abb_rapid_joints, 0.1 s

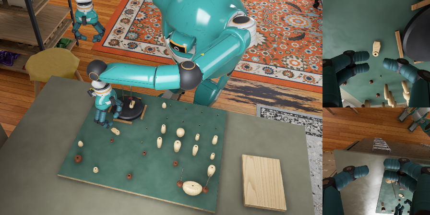R joints 117 91 -75 122 108 -90 -72, 423 -264 200, 0 1 -100, -64 76 1, 24, tips 0 -21 130, 12 20 130, -12 20 131. L joints 112 30 -79 66 -94 96 -114, 582 46 70, -1 20 -98, -99 -12 -1, 22, tips 0 20 129, 12 -19 131, -12 -19 131. Torso joints 390. Base. Camera 1025 646 990, -51 -42 -75, -68 73 5
T_ROB_R: MoveAbsJ [117.3,90.7,-75.4,121.9,108.5,-90.4,-72.0], vmax, fine, tool0;
T_ROB_R: g_MoveTo 23.8;
T_ROB_R: Set_thumb [0.0,-21.0,129.7];
T_ROB_R: Set_index [11.5,19.9,130.4];
T_ROB_R: Set_middle [-11.5,19.9,131.2];
T_ROB_L: MoveAbsJ [112.4,30.3,-79.1,65.5,-93.7,95.6,-113.8], vmax, fine, tool0;
T_ROB_L: g_MoveTo 21.7;
T_ROB_L: Set_thumb [0.0,19.7,129.1];
T_ROB_L: Set_index [11.5,-19.1,130.6];
T_ROB_L: Set_middle [-11.5,-19.1,130.6];
Set_torso [390.1];
Set_base [0.0,0.0,0.0];

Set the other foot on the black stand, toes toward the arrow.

T_ROB_R: MoveAbsJ [116.3,91.0,-75.8,122.2,107.5,-90.0,-72.3], vmax, fine, tool0;
T_ROB_R: g_MoveTo 24.0;
T_ROB_R: Set_thumb [0.0,-21.6,129.7];
T_ROB_R: Set_index [11.5,20.0,130.3];
T_ROB_R: Set_middle [-11.5,20.0,131.1];
T_ROB_L: MoveAbsJ [112.2,29.4,-79.6,64.6,-94.1,95.2,-117.4], vmax, fine, tool0;
T_ROB_L: g_MoveTo 21.5;
T_ROB_L: Set_thumb [0.0,19.6,129.1];
T_ROB_L: Set_index [11.5,-19.0,130.7];
T_ROB_L: Set_middle [-11.5,-19.0,130.7];
